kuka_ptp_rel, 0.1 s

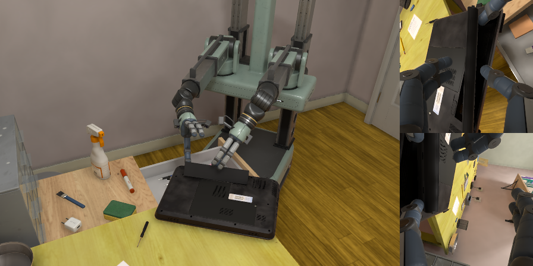R joints -11 92 228 61 -29 -73, 874 105 360, 77 60 -21, 6 26 96, 126, tips 0 -75 145, 12 74 146, -12 74 146. L joints 7 98 215 27 -56 1, 843 179 314, 69 -29 -66, -72 -35 -60, 42, tips 0 30 145, 12 -29 146, -12 -29 146. Torso joints 373. Camera 1652 529 1000, -74 -38 -55, -46 89 1

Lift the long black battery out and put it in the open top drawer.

L: GRIP(42.1)
